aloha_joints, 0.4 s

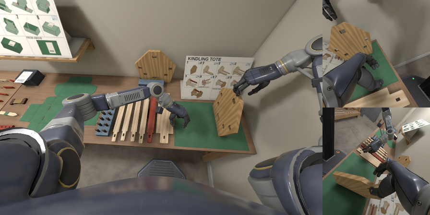R joints 67 73 -65 75 104 -104 -79, 445 -351 1176, 0 -1 -100, 0 100 -1, 41, tips 15 19 124, 24 74 125, 7 75 125, -10 40 66, -21 39 60. L joints 23 56 -93 82 99 -58 -36, 341 -76 1008, -38 -7 -92, 0 100 -7, 40, tips 15 -19 124, 23 -74 126, 7 -74 126, -10 -40 66, -22 -39 59. Torso joints 759. Base. Head 4 60. Camera 102 2 1604, 50 3 -87, 6 -100 0
[0.396, 0.981, -1.627, 1.424, 1.725, -1.016, -0.631, 0.42, 0.015, -0.019, 0.124, 0.023, -0.074, 0.126, 0.007, -0.074, 0.126, -0.010, -0.040, 0.066, -0.022, -0.039, 0.059, 1.175, 1.279, -1.142, 1.304, 1.821, -1.822, -1.385, 0.42, 0.015, 0.019, 0.124, 0.024, 0.074, 0.125, 0.007, 0.075, 0.125, -0.010, 0.040, 0.066, -0.021, 0.039, 0.060, 0.759, 0.000, 0.000, 0.000, 0.061, 1.048]

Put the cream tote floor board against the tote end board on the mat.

[0.553, 0.884, -1.771, 1.343, 1.746, -1.065, -0.794, 0.42, 0.015, -0.019, 0.124, 0.023, -0.075, 0.126, 0.007, -0.074, 0.126, -0.010, -0.040, 0.065, -0.021, -0.040, 0.059, 1.171, 1.277, -1.143, 1.299, 1.817, -1.819, -1.390, 0.42, 0.015, 0.019, 0.124, 0.024, 0.074, 0.125, 0.007, 0.075, 0.125, -0.010, 0.040, 0.066, -0.021, 0.039, 0.060, 0.759, 0.000, 0.000, 0.000, 0.058, 1.047]
